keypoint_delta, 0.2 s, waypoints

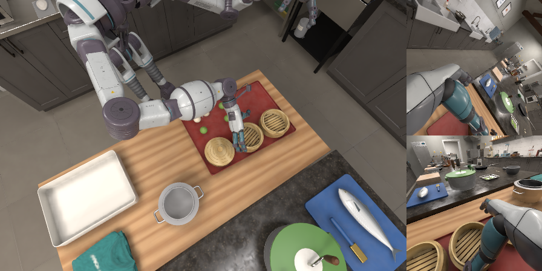R 218 905 394, 58 81 -8, -19 3 -98, 119, tips 22 -44 131, 30 160 130, 6 160 132. L 381 566 761, -28 32 -91, -94 -29 19, 119, tips 21 14 152, 30 -130 154, 6 -130 154. Base. Camera 996, 0 92 38, 100 0 0

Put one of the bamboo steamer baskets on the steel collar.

R503508500t500505504i500496505m500495505 L500500500t500500500 B500500500
